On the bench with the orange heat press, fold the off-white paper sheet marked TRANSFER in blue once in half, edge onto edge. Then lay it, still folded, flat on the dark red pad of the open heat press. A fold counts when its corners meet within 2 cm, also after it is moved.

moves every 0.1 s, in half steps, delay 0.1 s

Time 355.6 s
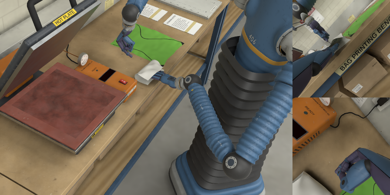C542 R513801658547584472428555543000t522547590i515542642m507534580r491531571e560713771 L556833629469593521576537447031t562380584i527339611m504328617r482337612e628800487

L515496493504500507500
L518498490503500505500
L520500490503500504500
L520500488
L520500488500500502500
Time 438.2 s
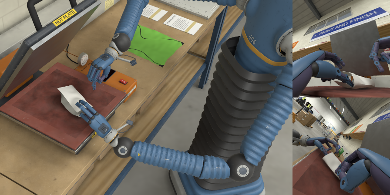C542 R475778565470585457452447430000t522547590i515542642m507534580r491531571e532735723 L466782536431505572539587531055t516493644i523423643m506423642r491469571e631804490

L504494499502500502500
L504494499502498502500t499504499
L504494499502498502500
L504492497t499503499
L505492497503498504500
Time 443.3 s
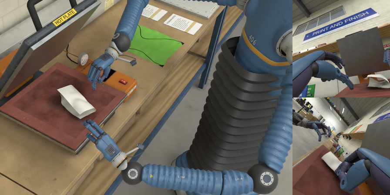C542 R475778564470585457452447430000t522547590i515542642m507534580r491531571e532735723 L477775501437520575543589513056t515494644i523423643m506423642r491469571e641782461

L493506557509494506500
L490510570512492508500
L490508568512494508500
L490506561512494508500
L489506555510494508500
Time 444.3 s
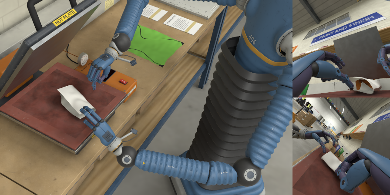C542 R475778565470585457452447430000t522547590i515542642m507534580r491531571e532735723 L470779525430503571533590529056t515494644i523423643m506423642r491469571e634802484

L486498521502498502500
L488498519
L489498517
L489496515
L491498514
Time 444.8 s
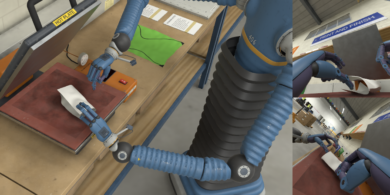C542 R475778565470585457452447430000t522547590i515542642m507534580r491531571e532735723 L466779530429501571532590531056t515494644i523423643m506423642r491469571e630803489

L491498514
L490496512
L494496509498502498500
L497500505495504495500
L500502500492504493500
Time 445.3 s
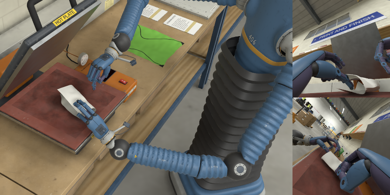C542 R474778565470585457452447430000t522547590i515542642m507534580r491531571e532735723 L463779533430503571533590529056t515494644i523423643m506423642r491469571e627802489

L500502500492504493500
L500500500492504493500
L498498502492504493500
L498498502494504493500
L500500502494504493500
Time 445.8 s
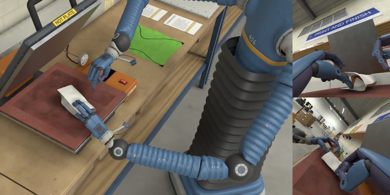C542 R475778565470585457452447430000t522547590i515542642m507534580r491531571e532735723 L463781533433511573539589522056t515494644i523423643m506423642r491469571e626796483

L500498502492506493500t500501500
L498498502492506493500
hold
hold
Lt499503499
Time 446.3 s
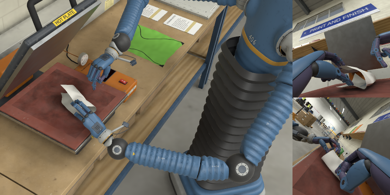C542 R475778565470585457452447430000t522547590i515542642m507534580r491531571e532735723 L462781533436518575544588516055t516492644i523423643m506423642r491469571e625792479

Lt499504499
Lt498504499
Lt498505499
hold
L502498502t498505499
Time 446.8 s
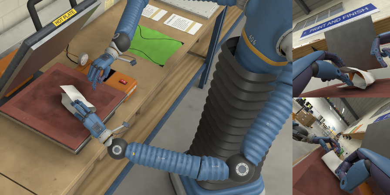C542 R475778565470585457452447430000t522547590i515542642m507534580r491531571e532735723 L462781533437518575545588516055t515492644i523423643m506423642r491469571e625791479

Lt498506499
L504496501503496504500
L506494501508494509500t498506498
L508494498508494511500
L508492498508494511500
L508492498510494510500
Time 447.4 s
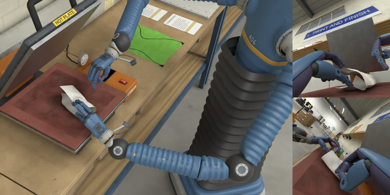C542 R475778565470585457452447430000t522547590i515542642m507534580r491531571e532735723 L463781533434512574540589521058t514495643i523423643m506423642r491469571e626796483

L507492496510494508500t501501500e500532539
L509492494508494509500t501499500
L511492494508494509500
L512494491506496507500t501498501
L512494491t500499500
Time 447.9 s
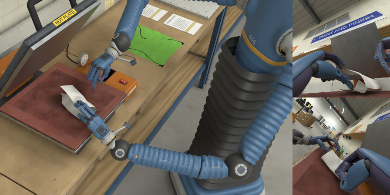C542 R475778565470585457452447430000t522547590i515542642m507534580r491531571e532735723 L465779531429500570531590531057t515495643i523423643m506423642r491469571e629805491

L514494487
L516494487
L517496484
L519496484498500498500
L520494479497502496500
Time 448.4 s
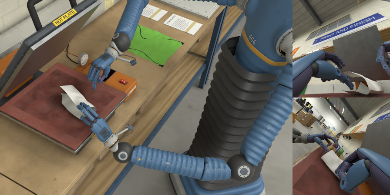C542 R475778565470585457452447430000t522547590i515542642m507534580r491531571e532735723 L468779528429500570530590531056t515494644i523423643m506423642r491469571e632805489

L521492475495504495500
L522490461492506493500
L523488442490506492500
L522484430488506492500
L521484426486508493500
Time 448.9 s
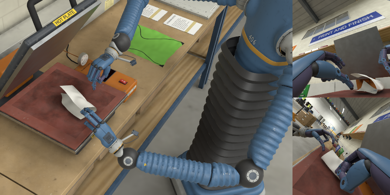C542 R475778565470585457452447430000t522547590i515542642m507534580r491531571e532735723 L473777517432509573537590524056t515494644i523423643m506423642r491469571e638795474

L521482426486508491500
L519484433488508490500
L512488459
L505492487496502499500
hold
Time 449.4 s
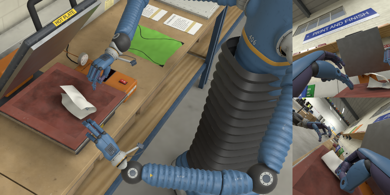C542 R475778564470585457452447430000t522547590i515542642m507534580r491531571e532735723 L477775501437519575543589513056t515494644i523423643m506423642r491469571e641782462

hold
L498498531
L493500557
L492502569
L492502567
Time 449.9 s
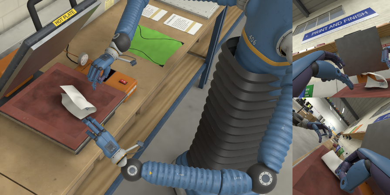C542 R475778564470585457452447430000t522547590i515542642m507534580r491531571e532735723 L477776506437520575543589513056t515494644i523423643m506423642r491469571e640784463

L494504567
L492502567
L490500557
L487498548
L487498535500500498500
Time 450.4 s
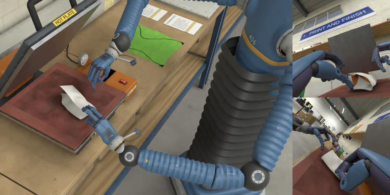C542 R475778565470585457452447430000t522547590i515542642m507534580r491531571e532735723 L474777523437520575543589513056t515494644i523423643m506423642r491469571e636789469

L485498528498502498500
L486498521498502498500
L486498519
L486498521498500498500
L488498521
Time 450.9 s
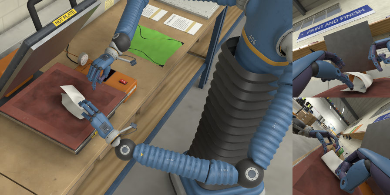C542 R475778565470585457452447430000t522547590i515542642m507534580r491531571e532735723 L469778531438522575545589511056t515494644i523423643m506423642r491469571e630789473

L493500514
L499504504500500498500
L502506500
L502506500
L502504502
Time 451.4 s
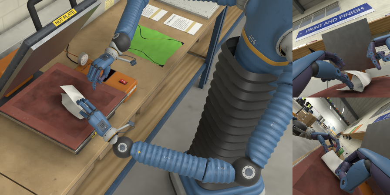C542 R475778565470585457452447430000t522547590i515542642m507534580r491531571e532735723 L468780533438523575546588510056t515494644i523423643m506423642r491469571e629789474

L502500502
L502500502
hold
hold
Lt500501500
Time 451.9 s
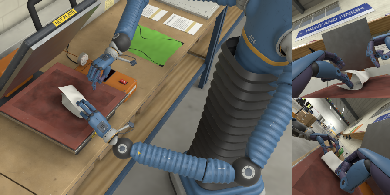C542 R475778565470585457452447430000t522547590i515542642m507534580r491531571e532735723 L468781533438523575546588510056t515493644i523423643m506423642r491469571e629790474

hold
hold
Lt500502500
hold
L502498500
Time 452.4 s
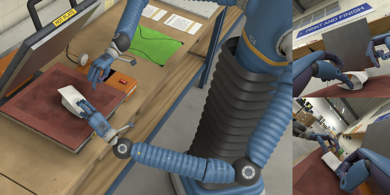C542 R475778565470585457452447430000t522547590i515542642m507534580r491531571e532735723 L468781533438523575546588510056t515493644i523423643m506423642r491469571e629790474

Lt500502499
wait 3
Lt499503499
L502498500
hold
Lt498504499
L502498502
hold
Lt498505499
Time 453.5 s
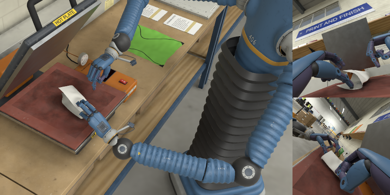C542 R475778565470585457452447430000t522547590i515542642m507534580r491531571e532735723 L468781533438523575546588511055t515493644i523423643m506423642r491469571e629790474

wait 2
L502494502t498506499
L502492500
L504488499
L507486496
L512484489500500502500t499503499
L519486482t501498500
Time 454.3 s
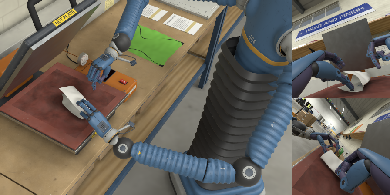C542 R474778565470585457452447430000t522547590i515542642m507534580r491531571e532735723 L469779532438523575546588510061t514498643i523423643m506423642r491469571e631789472

L525488474t501496501
L530490467502500502500
L528490457
L525490446
L518488429500498502500
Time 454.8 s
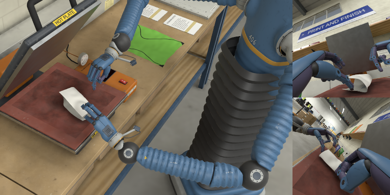C542 R475778565470585457452447430000t522547590i515542642m507534580r491531571e532735723 L474778524438522575545589512057t514495644i523423643m506423642r491469571e636788468

L514490419
L511490414502500502500
L510490420
L508492451
hold
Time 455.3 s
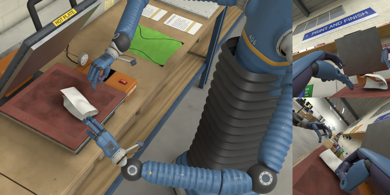C542 R475778564470585457452447430000t522547590i515542642m507534580r491531571e532735723 L477776503437520575544589513057t514495644i523423643m506423642r491469571e640782462

hold
L501496504
L502496508498500500500
L507498542495502503500
L510498578491504506500e492524520
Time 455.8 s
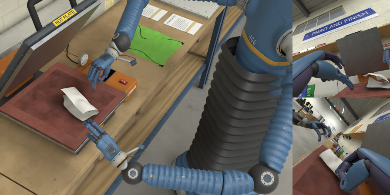C542 R475778564470585457452447430000t522547590i515542642m507534580r491531571e532735723 L478775502437520575543589512057t514495644i523423643m506423642r491469571e641781461

L512498596489506506500
L512498596489506506500
L503500581491504504500
L493504565495502503500
L486504550
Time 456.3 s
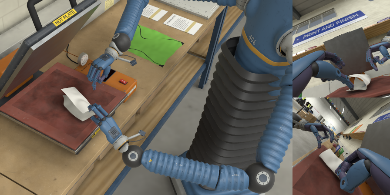C542 R475778565470585457452447430000t522547590i515542642m507534580r491531571e532735723 L480777524439524575539592503057t514495644i523423643m506423642r491469571e640786465

L482506543
L483504534
L484502530
L486502523
L488500521
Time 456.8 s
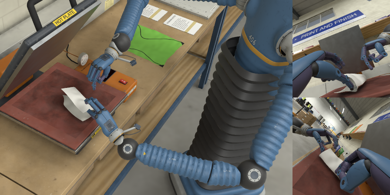C542 R475778565470585457452447430000t522547590i515542642m507534580r491531571e532735723 L474779534439524576539592502057t514495644i523423643m506423642r491469571e633789471

L489500517
L489500515
L492500512
L498500509
L501502506
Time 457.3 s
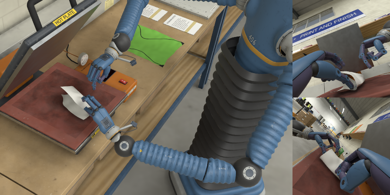C542 R475778565470585457452447430000t522547590i515542642m507534580r491531571e532735723 L472780538439524576539592502057t514495644i523423643m506423642r491469571e630790474

L503502504
hold
hold
hold
Lt500501499
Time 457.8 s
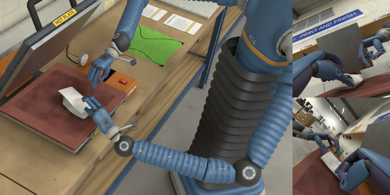C542 R475778565470585457452447430000t522547590i515542642m507534580r491531571e532735723 L472781538439524576539592502056t515494644i523423643m506423642r491469571e630791474

hold
hold
hold
hold
Lt501502499
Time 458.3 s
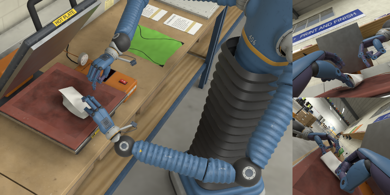C542 R475778565470585457452447430000t522547590i515542642m507534580r491531571e532735723 L472781538439524576539592502056t515493644i523423643m506423642r491469571e630791474

hold
Lt500501500
hold
hold
hold
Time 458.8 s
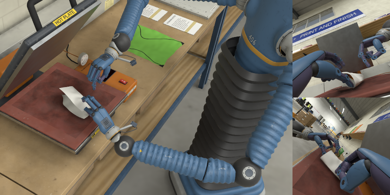C542 R475778565470585457452447430000t522547590i515542642m507534580r491531571e532735723 L472781538439524576539592502056t515494644i523423643m506423642r491469571e630791474

hold
hold
hold
hold
hold
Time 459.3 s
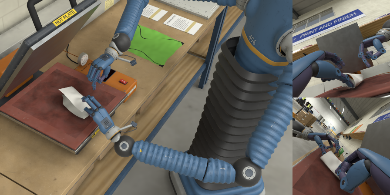C542 R475778565470585457452447430000t522547590i515542642m507534580r491531571e532735723 L472781538439524576539592502056t515494644i523423643m506423642r491469571e630791474

L502494500t499501500
L502490500
L504486497
L507486492
L514488481
